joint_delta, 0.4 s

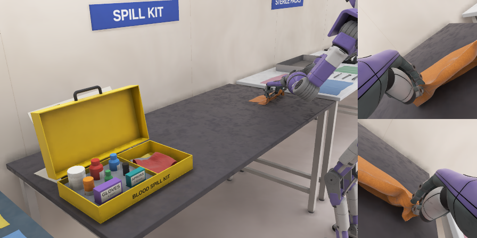R joints 67 42 -88 107 -9 -65 92, 512 -111 47, 35 1 -94, 94 2 35, 0, tips 16 46 121, 25 57 125, 6 50 122, -10 43 56. L joints 44 29 -59 106 -16 -67 70, 508 71 47, 35 0 -94, -94 -1 -35, 0, tips 17 -45 121, 24 -57 125, 6 -54 124, -10 -43 55. Torso joints 483. Base. Camera -469 1860 649, 66 -67 -35, -72 -69 -4

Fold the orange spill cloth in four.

R435505490507375485558500t502520489i496485494m499493496r500500500 L438505486503382528562500t501480490i497513495m499511495r500500500 B500500500
